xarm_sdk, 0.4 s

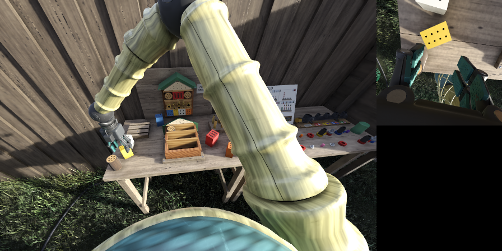R 634 206 131, -1 0 -100, -30 -95 1, 63. Base. Camera 131 -23 669, 72 -20 -67, -27 -96 0
arm.set_servo_cartesian([634.2, 206.1, 131.4, 179.6, 0.5, -17.7])
arm.set_gripper_position(482)
base.move(0.0, 0.0, 0.0)

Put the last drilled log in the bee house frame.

arm.set_servo_cartesian([609.1, 269.0, 123.2, 179.7, 0.5, -19.5])
arm.set_gripper_position(504)
base.move(0.1, 0.0, 0.0)
